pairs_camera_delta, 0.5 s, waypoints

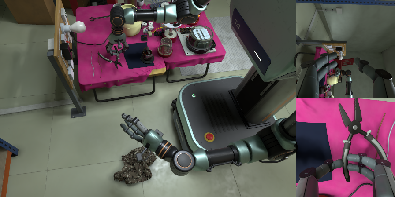R -171 -249 1149, -13 55 83, -95 17 -26, 6, tips 0 -12 129, 12 11 131, -12 11 130. L -77 79 726, -79 -54 29, 5 -53 -84, 39, tips 0 29 145, 12 -28 146, -12 -28 146. Camera 1173, 3 -52 -85

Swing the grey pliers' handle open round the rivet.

R: position x=+2 y=+0 z=+38 rotation rx=+0.1 ry=+5.4 rz=+8.9 grip=-6 thumb thumb_x=+0 thumb_y=+15 thumb_z=-9 index index_x=+0 index_y=-16 index_z=-12 middle middle_x=+0 middle_y=-14 middle_z=-9 | L: position x=+0 y=+0 z=+0 grip=-1 thumb thumb_x=+0 thumb_y=+0 thumb_z=+0 index index_x=+0 index_y=+0 index_z=+0 middle middle_x=+0 middle_y=+0 middle_z=+0
